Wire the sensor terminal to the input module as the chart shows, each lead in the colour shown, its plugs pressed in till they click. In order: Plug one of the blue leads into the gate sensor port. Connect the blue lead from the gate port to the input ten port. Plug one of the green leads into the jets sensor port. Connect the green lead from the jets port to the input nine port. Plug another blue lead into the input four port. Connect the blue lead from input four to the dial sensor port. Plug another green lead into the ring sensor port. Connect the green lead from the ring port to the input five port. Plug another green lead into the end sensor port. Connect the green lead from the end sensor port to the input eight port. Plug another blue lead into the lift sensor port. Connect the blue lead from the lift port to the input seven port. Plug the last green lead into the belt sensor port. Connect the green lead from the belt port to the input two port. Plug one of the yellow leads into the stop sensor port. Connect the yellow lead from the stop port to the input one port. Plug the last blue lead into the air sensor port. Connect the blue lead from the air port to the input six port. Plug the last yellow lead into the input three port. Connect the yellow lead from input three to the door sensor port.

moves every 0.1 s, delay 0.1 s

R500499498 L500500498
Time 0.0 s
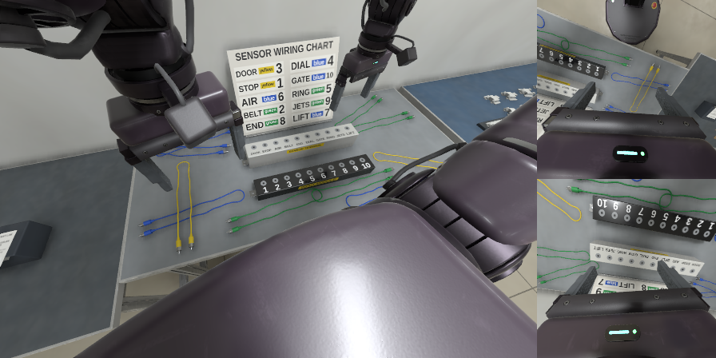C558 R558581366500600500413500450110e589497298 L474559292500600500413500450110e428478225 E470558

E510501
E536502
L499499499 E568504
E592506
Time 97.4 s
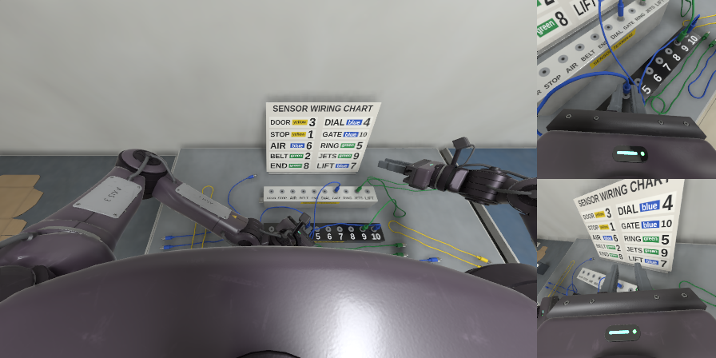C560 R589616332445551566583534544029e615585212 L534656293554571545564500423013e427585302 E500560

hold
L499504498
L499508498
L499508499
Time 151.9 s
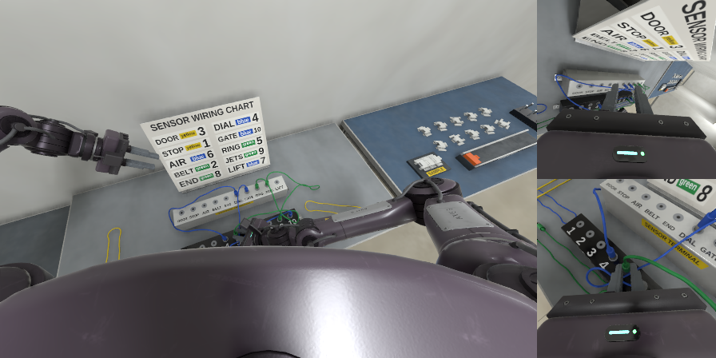C560 R471662287432569525535500594013e591592288 L411616334566572521554435554028e368548243 E500560

hold
R503506499
R502502499
R501501499
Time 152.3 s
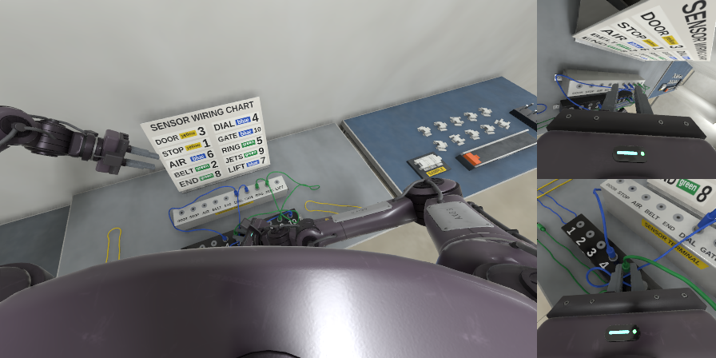C560 R471662287432569525534500594013e591592288 L411616334566572521554435554028e368548244 E500560

hold
hold
hold
R502501499500500499516
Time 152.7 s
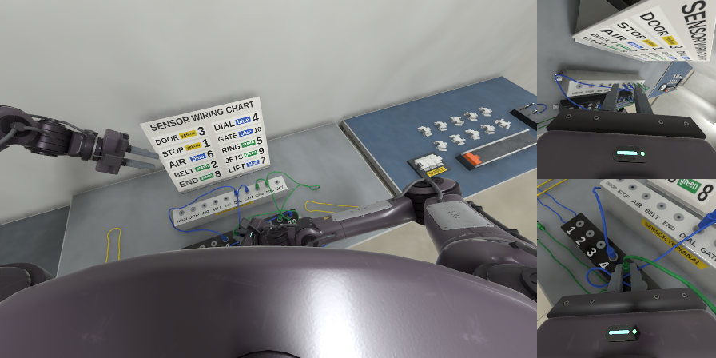C560 R471662287433570525534500594013e591591288 L411616333566572521554435554028e368548243 E500560

hold
hold
hold
hold
hold
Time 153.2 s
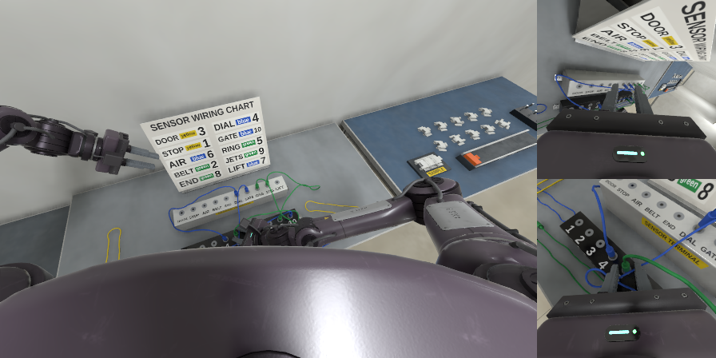C560 R471662287434571524534500594029e591591288 L411616333566572521554435554028e369548243 E500560

R502497498
R509486496
R518473494
R520462498e522476502
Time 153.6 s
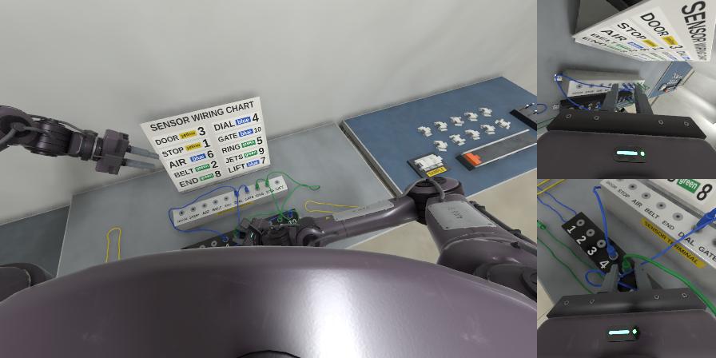C560 R473660286434571524534500594029e593590287 L411616333566572521554435554028e369548243 E500560

R518455505499501501500
R520453516496504502500
R524456523493507502500
R528460528491509502500
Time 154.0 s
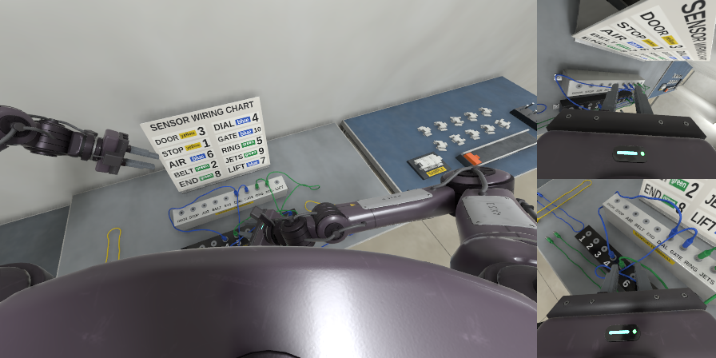C560 R481641289433570524537503593029e604578287 L411616333566572521554435554028e368548243 E500560

R532465532489511503500
R536469534487513504500
R539473534486515505500
R541477533485516505500
